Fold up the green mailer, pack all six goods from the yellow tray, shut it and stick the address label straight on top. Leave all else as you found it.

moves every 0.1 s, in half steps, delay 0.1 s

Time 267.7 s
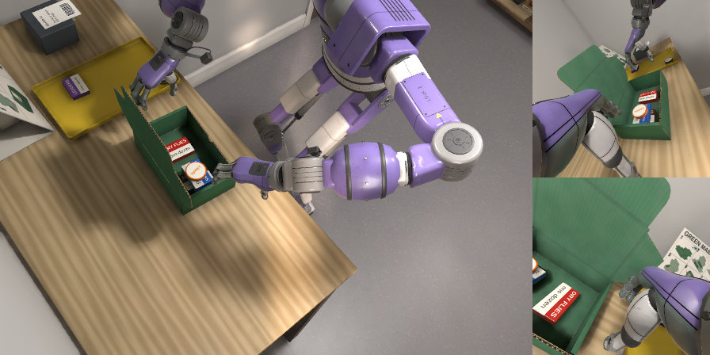C560 R457770462500600499419499442069t515505625i521589626m504590625r487589621e464719549 L515762395484598506591517463096t515513623i521398625m504393625r487393622e615699386

R410512550t500510500i500495500m500497500
R398516540500498500500t500499500i500502500m500499500
R398516532500498500500t500505500i500498500m500497500
R396516532t500495500i500501500m500500499e500492506
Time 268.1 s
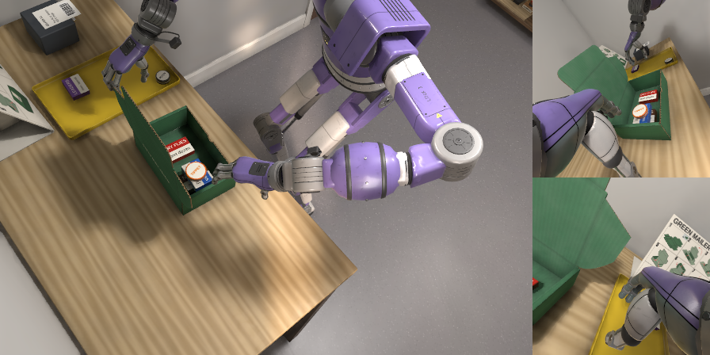C560 R436773472500600500419500441063t515509625i521588626m504587625r487588621e465718561 L515762395484598506591517463096t515513623i521398625m504393625r487393622e615699386

R396518532m500500499e498492498
R396518532m500501500
R396520532
R398526532500498502500
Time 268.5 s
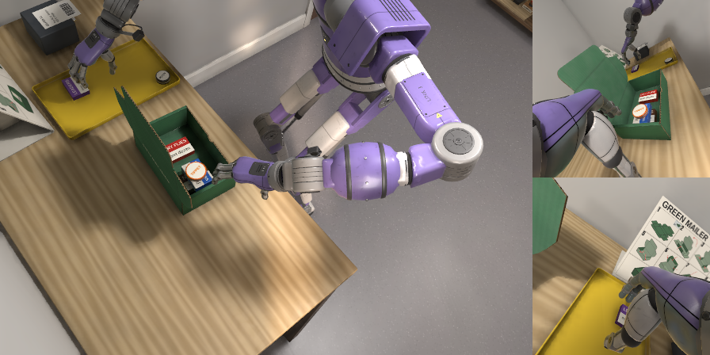C560 R414777479501600500419501441066t515506625i521587626m504587625r487588621e465717561 L515762395484599506591517463096t515513623i521398625m504393625r487393622e615699386

R408530528
R446520516
R482508504
hold
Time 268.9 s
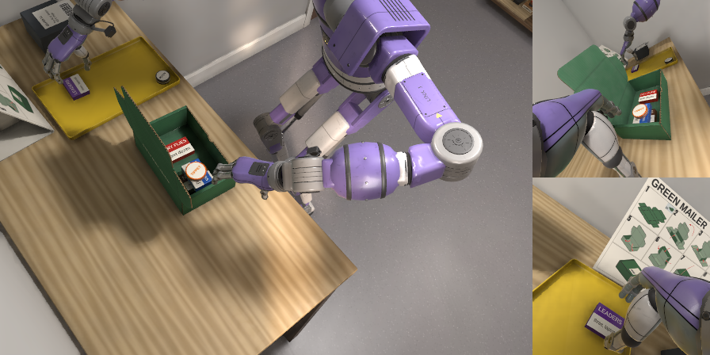C560 R398782484500600500420500440066t515506625i521587626m504588625r487588621e464719555 L515762395484599506591517463096t515513623i521398625m504393625r487393622e615699386

hold
hold
hold
R502532498
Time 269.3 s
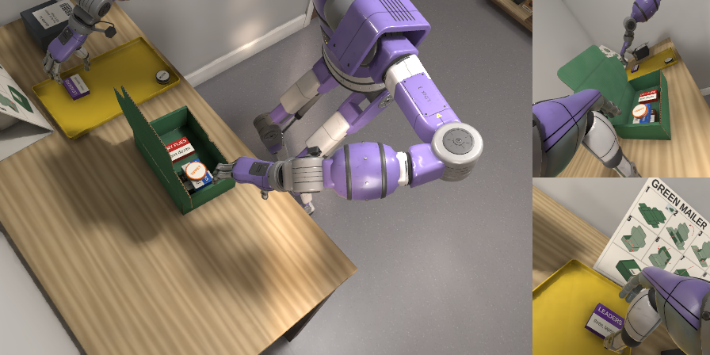C560 R398782484500600500420500440066t515506625i521587626m504588625r487588621e464719555 L515762395484599506591517463096t515513623i521398625m504393625r487393622e615699386

R502562498
R502566498
R500544498
R500526500
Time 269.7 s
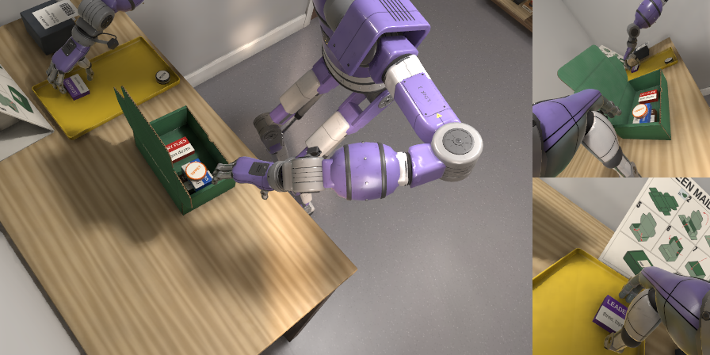C560 R398793483500600500420500440066t515506625i521587626m504588625r487588621e465724553 L515762395484599506591517463096t515513623i521398625m504393625r487393622e615699386

hold
hold
Rt500501500i500499500m500497500r500497500
Rt500507500i500493500m500492500r500491500
Rt500510500i500490500m500488500r500488500
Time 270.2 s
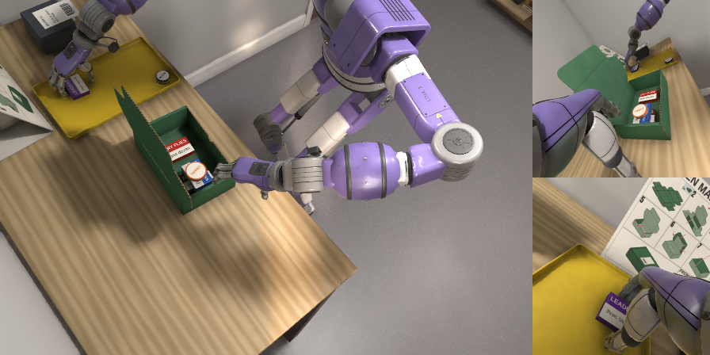C560 R398795483500600500420500440065t515507625i521587626m504586625r487587621e466726551 L515762395484599506591517463096t515513623i521398625m504393625r487393622e615699386

Rt500510500i500490500m500489500r500489500
Rt500509500i500495500m500495500r500495500
Rt500498500m500499500r500496500
Rt500505499i500497499m500499499r500499500
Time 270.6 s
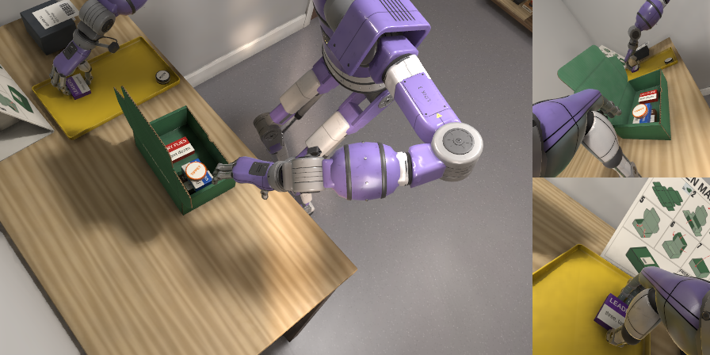C560 R398795483500600500420500440047t516515625i521577626m504576626r487576621e466726552 L515762395484599506591517463096t515513623i521398625m504393625r487393622e615699386

Rt500512498i500493499m500496499
R500498500t500518497i500491498m500495499r500499500
R500484500r500498500e496486504
R500468500t500518497i499489498m500493499e494478508
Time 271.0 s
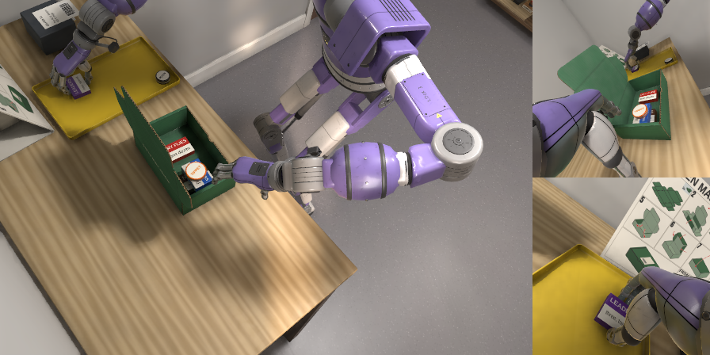C560 R398794483500600500420500440045t515516624i521576625m504576625r487575622e466726552 L515762395484599506591517463096t515513623i521398625m504393625r487393622e615699386

R500448500e494472512
R502440498r501497499
R500458500
R500486500
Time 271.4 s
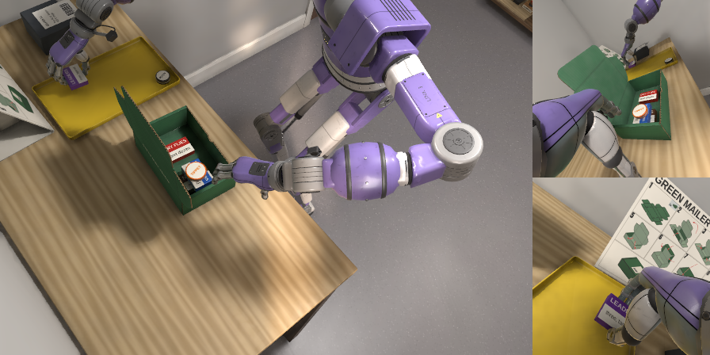C560 R398783483499600500420499440045t515516624i520575625m504575625r488574621e465720554 L515762395484599506591517463096t515513623i521398625m504393625r487393622e615699386

hold
hold
R534476490
R568452480
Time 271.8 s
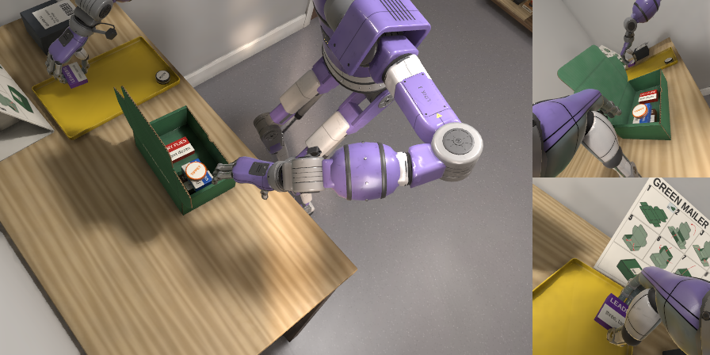C560 R399782483500600500420500440045t515516624i520575625m504575625r488574621e464719555 L515762395484599506591517463096t515513623i521398625m504393625r487393622e615699386

R584456476500502500500
R594472470
R600484468
R602488470e500494506
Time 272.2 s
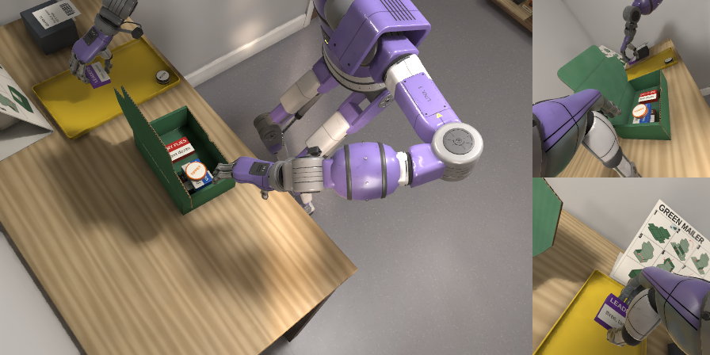C560 R418774477499600500419499441044t515516624i520575625m504575625r488574621e465716562 L515762395484599506591517463096t515513623i521398625m504393625r487393622e615699386

R602488470e498494498
R598486470e498502490
R600488468e496504480
R598490464e494506466
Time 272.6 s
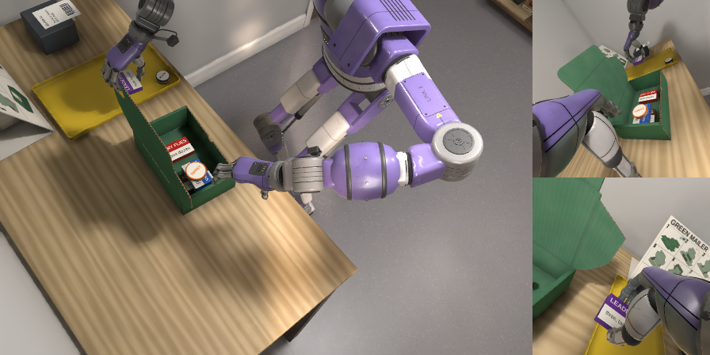C560 R440771471499600500419499441044t515516624i520575625m504575625r488574621e465716562 L515761395484599506591517463096t515513623i521398625m504393625r487393622e615699386

R586492450500502498500e490506446
R576494434e490508424
R566498420e494510408
R554502414i501490499r499499500e500510402
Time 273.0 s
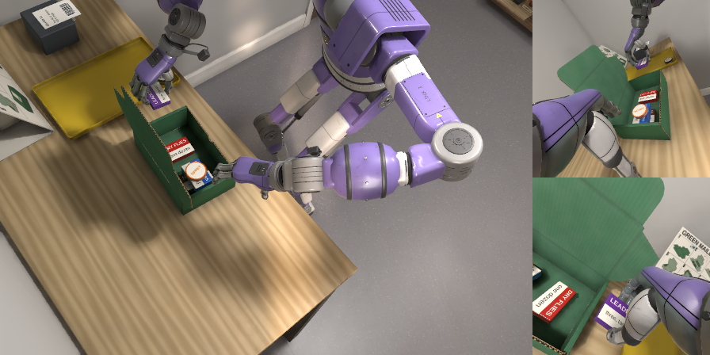C560 R459770459500600499419500442044t515516624i520575625m504575625r488574621e463718551 L515762395484599506591517463096t515513623i521398625m504393625r487393622e615699386

R554506412e508512398
R552510414e514514402
R540530434500500500500e518520424
R528552454e520530448
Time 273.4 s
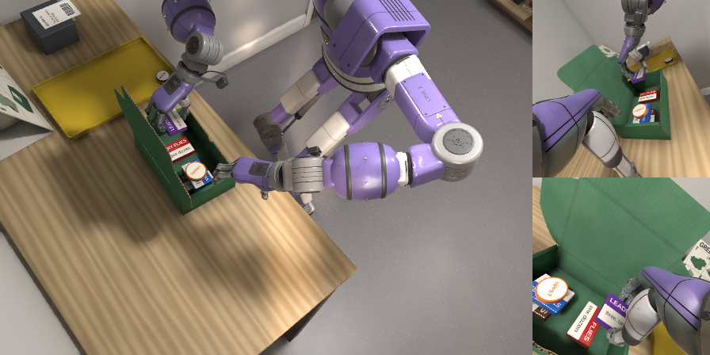C560 R470772440500600500419500442045t515516624i522575626m504575625r487575621e465720529 L515762395484599506591517463096t515513623i521398625m504393625r487393622e615699386

R516564474e518536472
R506568492e514536492
R502560500e510530500
R500544500t500514498i499492499m500495499
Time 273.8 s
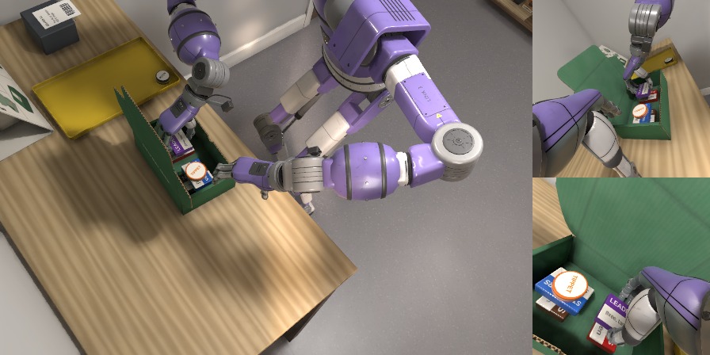C560 R473786436500600500419501442045t515516624i522575626m504575625r487575621e469727522 L515762395484599506591517463096t515513623i521398625m504393625r487393622e615699386

R500522500t500505500i500497500m500498500r500499500
Rt500499500i500501500m500501500r500501500
R500500500t500499500m500501500r500502500
Rt500499500i500502500m500502500r500503500
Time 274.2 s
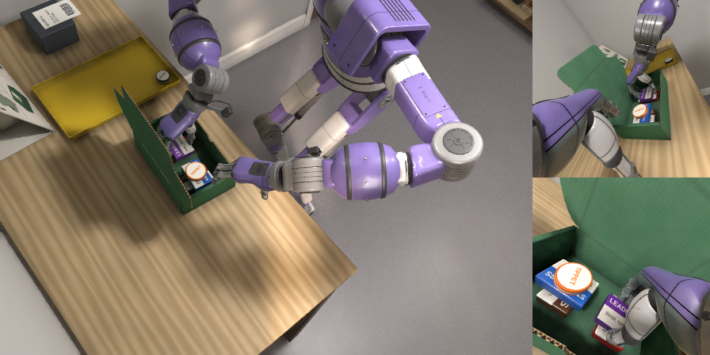C560 R473790436500600500419500442048t515514625i521576626m504576626r487575621e470730522 L515762395484599506591517463096t515513623i521398625m504393625r487393622e615699386

Rt500498500i500502500m500503500r500503500
Rt500495500i500507500m500507500r500507500
Rt500494500i500507500m500507500r500507500
Rt500497500
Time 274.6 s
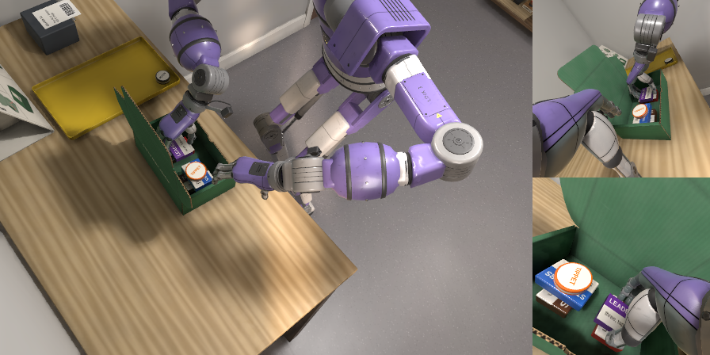C560 R473790436500600500419500442056t515510625i521581626m504581626r487581622e470730522 L515762395484599506591517463096t515513623i521398625m504393625r487393622e615699386

hold
R500494500t500501500r501501500
R500464500
R500430500
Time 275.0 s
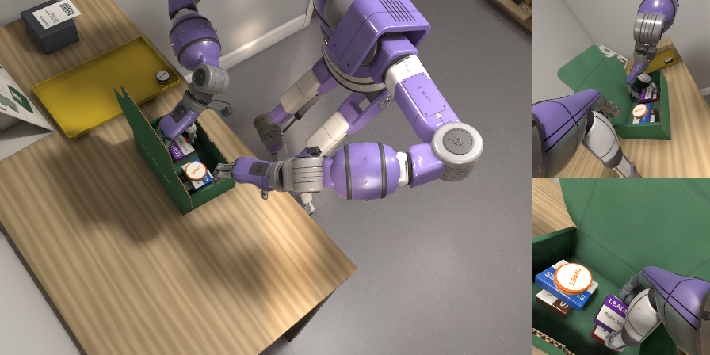C560 R473789436500600500419500442061t515509625i521585626m504584626r487584621e470730522 L515762395484599506591517463096t515513623i521398625m504393625r487393622e615699386

R500416500e486454498
R496420506500502500500t500502500i500498500m500497500r500497500e486454502
R480450536502506500500t500504500i500496500m500495500r500495500e484472532
R460480568502512500500t500504500e482488564
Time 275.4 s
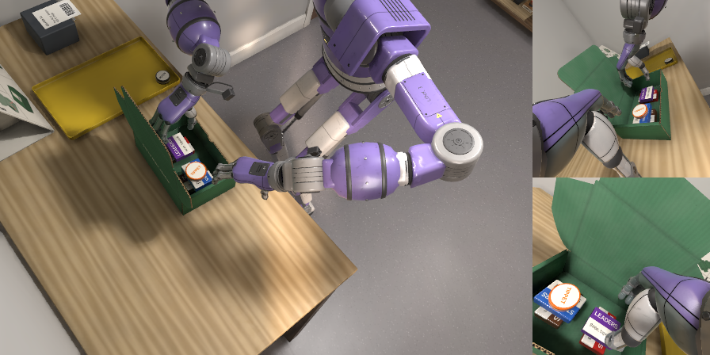C560 R472772437500600499418500443059t515510625i521584626m504583626r488583621e467722522 L515762395484598506591517463096t515513623i521398625m504393625r487393622e615699386

R452496584500514500500t499500500i499500500m500499500e486496578
R452498584500514500500t500505499i499498499m500498499e490494582
R454500582500516500500t500501500i500498500m500499500e494492580
R458502584500516500500t500504500i500497500m500498500e500496578
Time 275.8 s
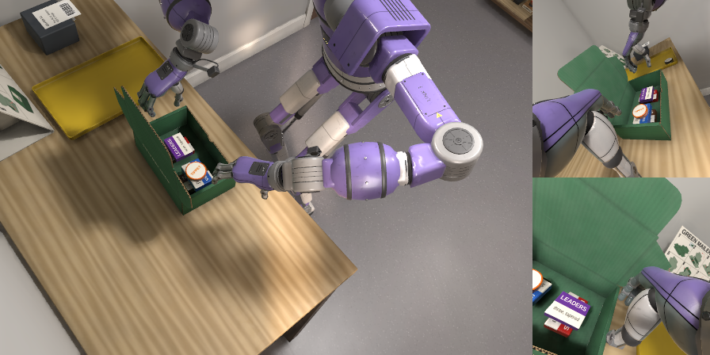C560 R462770455500600500412500452051t515514624i521581625m504579625r488580621e464720538 L515761395484598506591517463096t515513623i521398625m504393625r487393622e615699386

R468506582502520500500t500499500i500499500m500501500e502496572
R478512584502524498500m500501500
R492518582500530500500t500499500m500501500
R502522580500532500500
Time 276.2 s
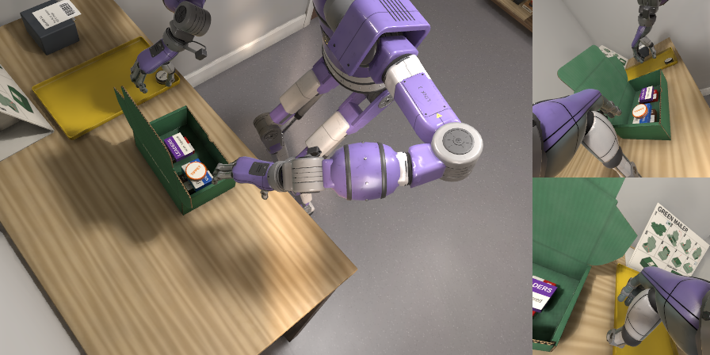C560 R456772473500600500406500467050t515514624i521579625m504580625r488580621e464719555 L515762395484598506591517463096t515513623i521398625m504393625r487393622e615699386

R506524578502532500500
R506526580502534500500
R506534578502530500500e518508550
R506538572500524500500e520504548
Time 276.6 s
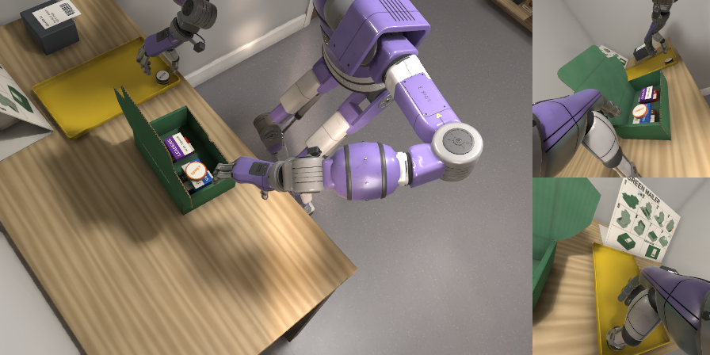C560 R457778491500600499400500491050t515514624i521579625m504580625r488580621e468723566 L515762395484598506591517463096t515513623i521398625m504393625r487393622e615699386

R504524544500514500500
hold
hold
hold
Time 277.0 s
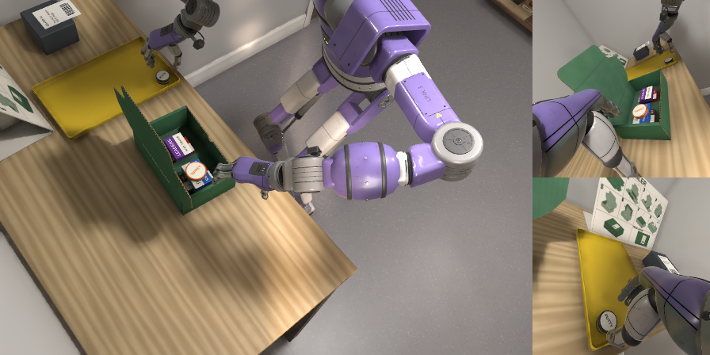C560 R458782499500600499400500500050t515514624i521579625m504580625r488580621e471723573 L515762395484599506591517463096t515513623i521398625m504393625r487393622e615699386

R496532502500502500500t500499500i500502500m500501500r500502500
R496562504500506500500
R498564502
R498544500
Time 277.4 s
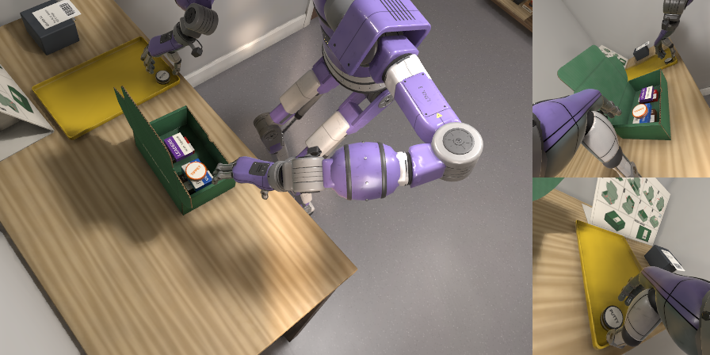C560 R457790499500600500400500503052t515513624i521581625m504580625r488581621e471727572 L515762395484599506591517463096t515513623i521398625m504393625r487393622e615699386

R500526500500500500500
hold
hold
Rt499503500i500497500m500497500r500497500
Rt500508500i500492500m500491500r500492500
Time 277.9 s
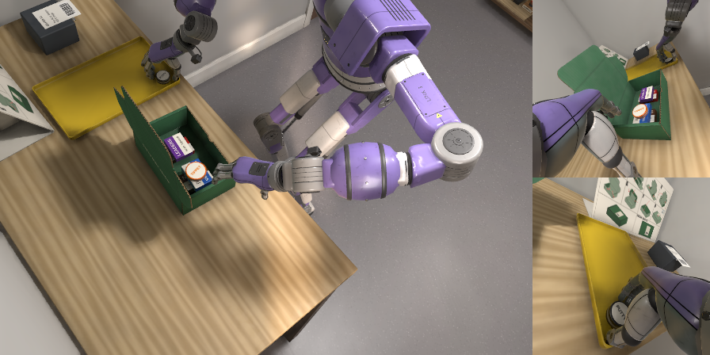C560 R457795499500600500400500503052t515514624i521581625m504580625r488582621e472730572 L515762395484599506591517463096t515513623i521398625m504393625r487393622e615699386

Rt500501500i500498500m500499500r500493500
Rt500506499i500497499m500499499r500494500
Rt500501500i500498500m500497500r500499500
Rt500504500i500496500r500496500
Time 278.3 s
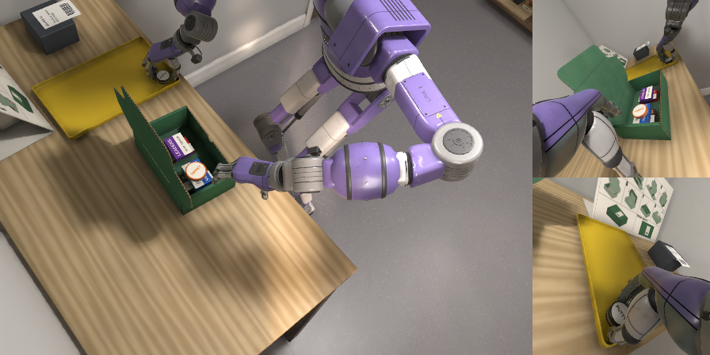C560 R457795499500600500400500503042t515519624i521576625m504577625r488574622e472730572 L515762395484599506591517463096t515513623i521398625m504393625r487393622e615699386

Rt500503500i500496500
Rt500501500i500501500m500496500
Rt500506499i500498500m500498499r500497500
Rt501513498i500494499m500497499
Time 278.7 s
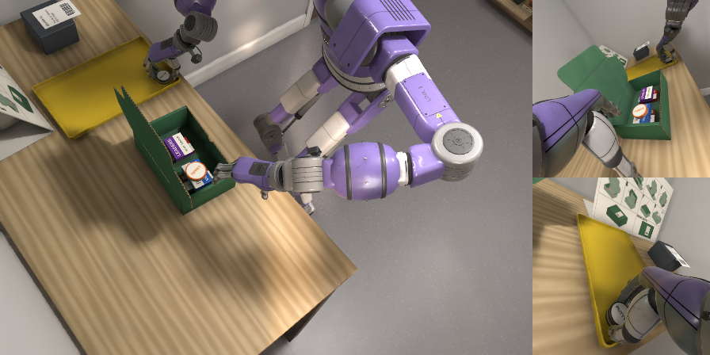C560 R457795499500600500400500503038t515520624i521574625m504572626r488570622e472729572 L515762395484599506591517463096t515513623i521398625m504393625r487393622e615699386

R500498500t501515497i500492499
R500484500t501511498i500494499
R500468500t500511498i500492499m500495499r500498500e492480502
R500450500t500511498
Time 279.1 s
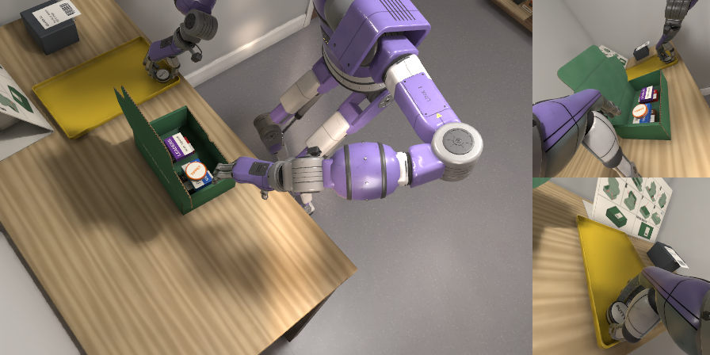C560 R457792499500600500400500503036t516523624i521574625m504573625r488568621e472729572 L515762395484599506591517463096t515513623i521398625m504393625r487393622e615699386

R500438500t500512498m501494499
R500458500
Rt501513497
Rt501514497i499491498
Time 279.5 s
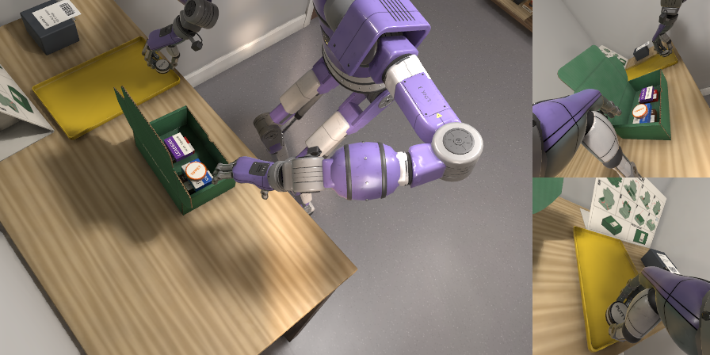C560 R457783499500600500400500503036t515522624i521573625m504572626r488567621e471724573 L515762395484599506591517463096t515513623i521398625m504393625r487393622e615699386

Rm500494498
R500494496t501515497
R498472474500496500500
R494450446500490500500t501516496
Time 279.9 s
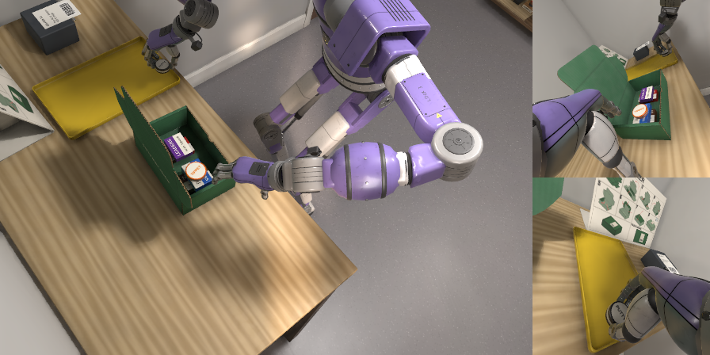C560 R457782498500600500400500503035t515522624i521573625m504572626r488567621e470724572 L515762395484599506591517463096t515513623i521398625m504393625r487393622e615699386

R492454424500488500500
R492466412500488500500i500490498e476488420
R492474406500488500500t501516496e480490412
R494480406500490500500e486492416
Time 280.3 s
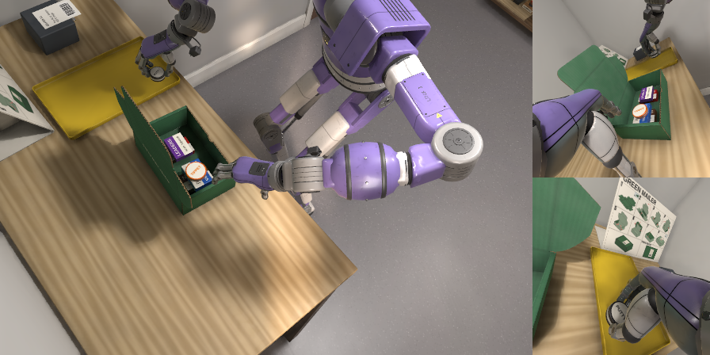C560 R455773481500600500400500494035t515523624i521573625m504572626r488567621e466722559 L515762395484599506591517463096t515513623i521398625m504393625r487393622e615699386

R506484406500490500500e492498412
R520488410500488500500e498500418
R534494412498486500500e504502418
R544498414498486502500e508502420
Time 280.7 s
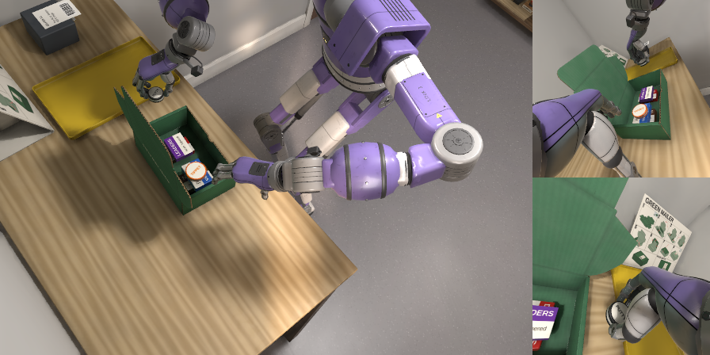C560 R458770461501600500401501485035t515523624i521573625m504572626r488567621e464721540 L515762395484599506591517463096t515513623i521398625m504393625r487393622e615699386

R550502414500488502500e514506416
R548506418500488500500e520506420
R544520428498490500500e522512432
R536536444498492500500
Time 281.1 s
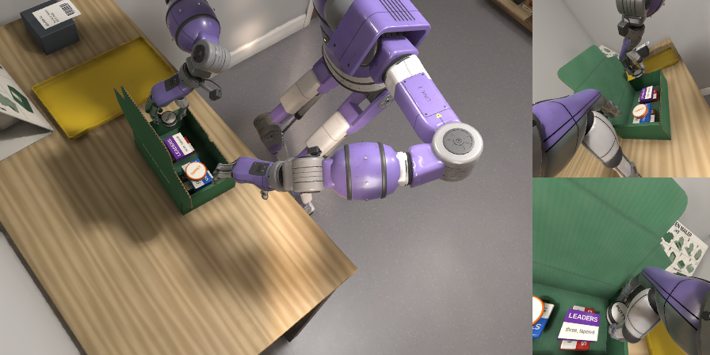C560 R468771442500600500403500476035t515523624i521573625m504572626r488567621e467722522 L515761395484599506591517463096t515513623i521398625m504393625r487393622e615699386

R522552466
R510558484
R504552496
R502540500t501512498i499492499m500495499
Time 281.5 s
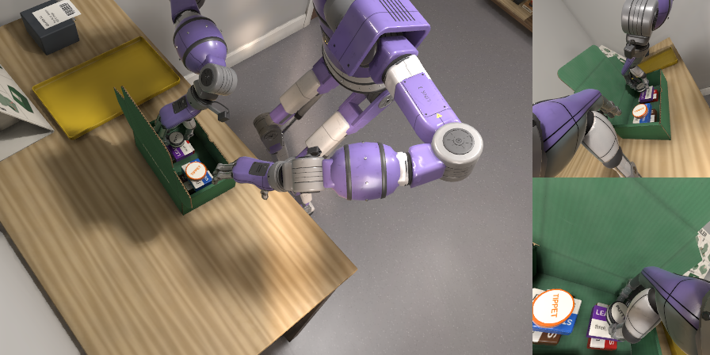C560 R473782436500600500404500473035t515523624i521573625m504572626r488567621e472727514 L515762395484599506591517463096t515513623i521398625m504393625r487393622e615699386

R500522500t500504500i500497500m500498500
Rt500499500i500501500m500501500r500501500
Rt500499500r500502500
Rt500499500i500502500m500502500r500503500
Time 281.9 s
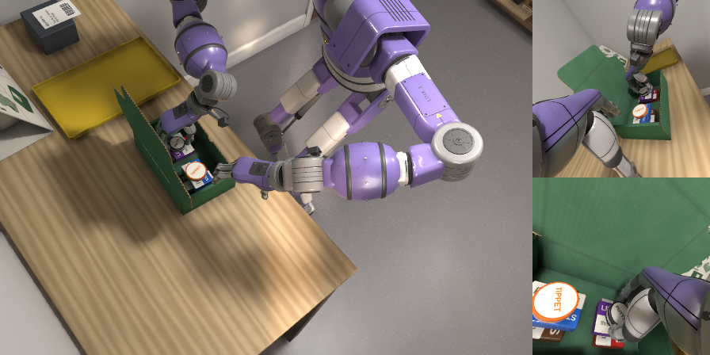C560 R473786436500600500404500473038t515521625i521574626m504573626r488567621e473730514 L515762395484599506591517463096t515513623i521398625m504393625r487393622e615699386

Rt500498500i500503500m500503500r500503500
Rt500494500i500506500m500506500r500507500
Rt500493500i500506500m500507500r500511500
Ri500503500
Rr500506500
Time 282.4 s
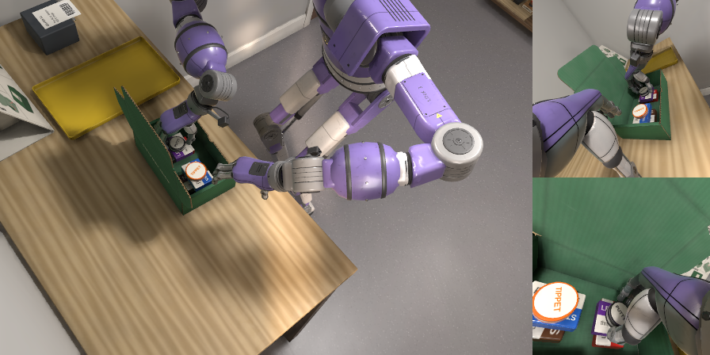C560 R473786436500600500404500473049t515516625i521580626m504579626r488575622e473730514 L515762395484599506591517463096t515513623i521398625m504393625r487393622e615699386

hold
Rm500500499
R500496500
R500472500e494480498
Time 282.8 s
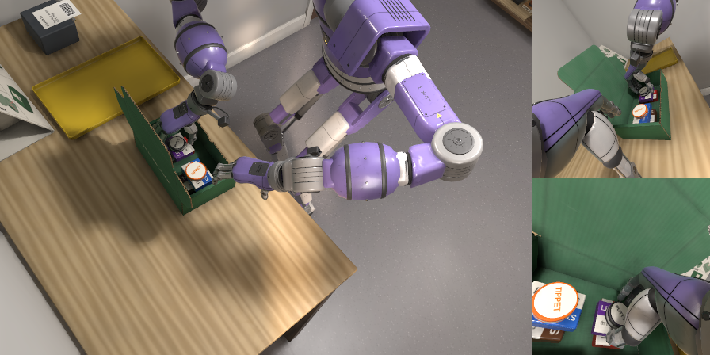C560 R473786436500600500404500473053t515513625i521581626m504581625r488581622e473730514 L515762395484599506591517463096t515513623i521398625m504393625r487393622e615699386

R500444500e490466498
R500434500e490464498
R498434502502498500500t500497500i500503500m500503501r500503500
R492452516504484502500t500493500i500507500m500507501r500507500
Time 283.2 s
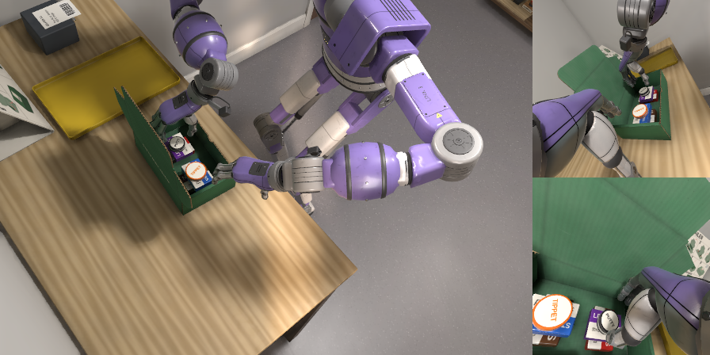C560 R473774436500600500404500473053t515513625i521581626m504581625r488581622e471725514 L515762395484599506591517463096t515513623i521398625m504393625r487393622e615699386

R488468530504470506500m500506500
R484476538504464506500
R482478538506464506500
R482478538506464506500
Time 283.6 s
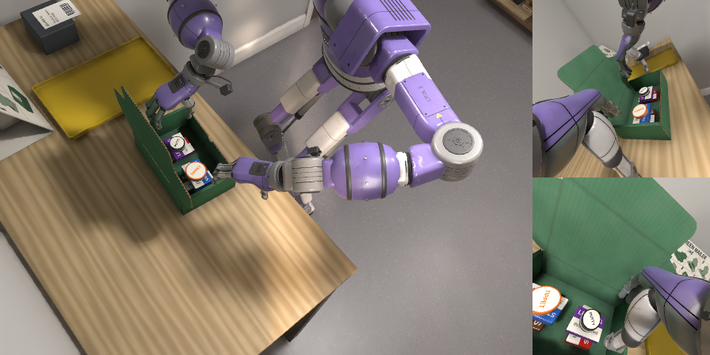C560 R470767443496600502412497453066t515506625i522587626m504587625r488587622e467719522 L515762395484598506591517463096t515513623i521398625m504393625r487393622e615699386

R484478538506464506500e484470560
R484476538506462506500
R484478538506464506500
R484478538504464506500
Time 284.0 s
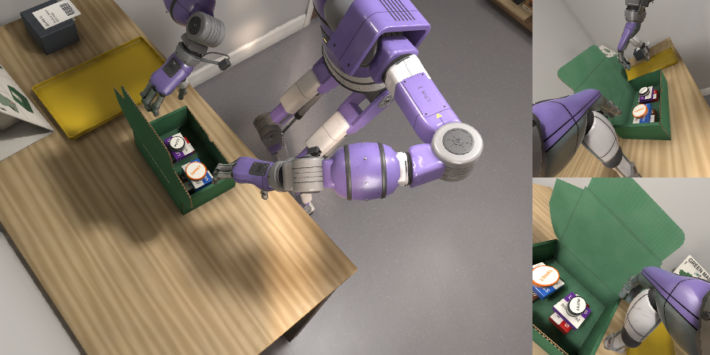C560 R466762451489599505429496430066t515506625i522588626m504587625r488588622e463713536 L515762395484598506591517463096t515513623i521398625m504393625r487393622e615699386

R484478538504464506500
R484478532506464506500
R484478526506464506500
R486480516506464506500e502474540
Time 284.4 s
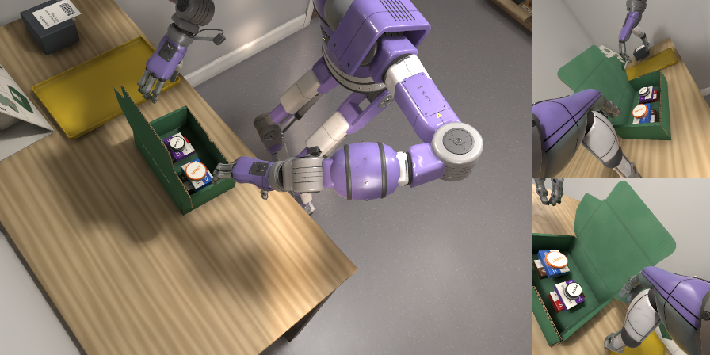C560 R462757459483598505451496413066t515506625i521588626m504587625r488588622e462709550 L515762395484598506591517463096t515513623i521398625m504393625r487393622e615699386

R488482508506464506500
R488482504506464506500
R488484504504464506500
R488484502504464506500
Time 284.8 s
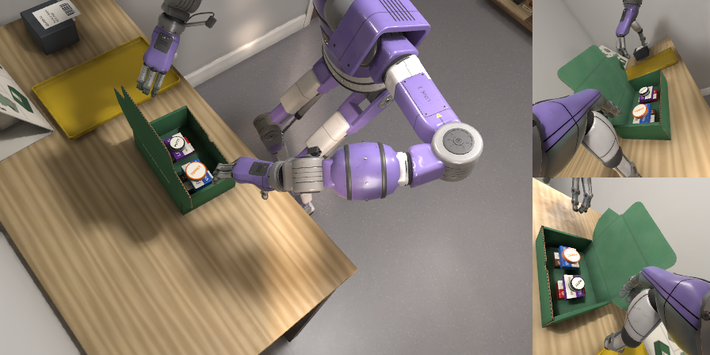C560 R459753460477597503477498403066t515506625i521588626m504587625r488588622e463705556 L515762395484598506591517463096t515513623i521398625m504393625r487393622e615699386

R486484504506464506500 L500498500500502500500t500497501i501500500m500503500r500503500
R488482502506464508500 L494490496494514500500t500492502i500506500m500509500r500509500
R488482502506464508500 L488480492488528502500t500489501i500509499m500513500r500512500
R488484504506464506500 L486474492484534502500t500489500i500508499m500513500r500511500
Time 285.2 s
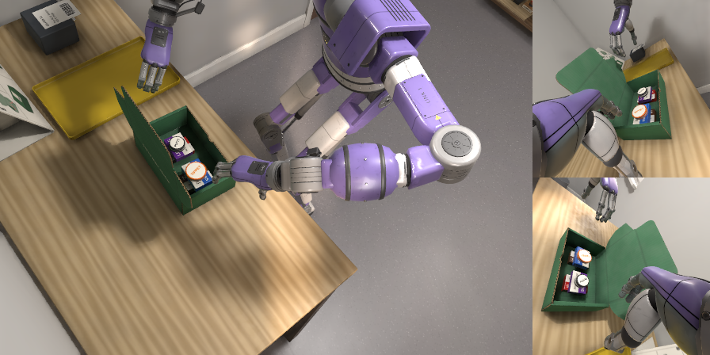C560 R456749461471596500505501400066t515506625i521588626m504587625r488588622e463702559 L514760394484599504588516456092t515508624i521403626m504399625r488399622e614701385

R486484504506464506500 L484474492484534502500t500489500i500508499m500511500r500511500
R486484504504462506500e500490498 L484474492484534502500t500495500m500505500r500505500
R488484502504462506500e500490498 L486474492484534502500i500501500m500501500r500505500
R488484504506464508500 L486476492484534502500t500492500i500504500m500502500r500502500
